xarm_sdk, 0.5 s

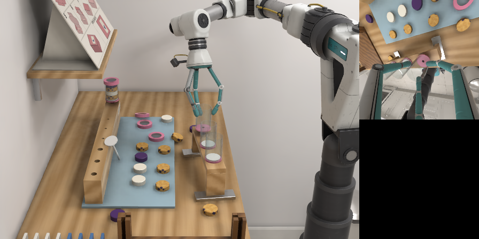R 379 -220 179, -5 39 -92, -78 -59 -20, 48, tips 0 -32 199, 26 14 199, -27 14 199. Base. Camera 685 1235 868, -14 -89 -43, -99 15 1
arm.set_servo_cartesian([379.1, -220.5, 179.3, -167.5, 19.4, -49.0])
arm.set_gripper_position(234)
arm.move_thumb(0.0, -31.7, 198.6)
arm.move_index(25.8, 13.8, 198.5)
arm.move_middle(-26.9, 14.2, 198.6)
base.move(0.0, 0.0, 0.0)

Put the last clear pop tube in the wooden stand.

arm.set_servo_cartesian([377.8, -220.2, 172.9, -167.5, 19.4, -49.0])
arm.set_gripper_position(161)
arm.move_thumb(0.0, -18.7, 195.6)
arm.move_index(15.8, 5.8, 195.5)
arm.move_middle(-13.9, 2.2, 194.6)
base.move(0.1, -0.1, 0.0)
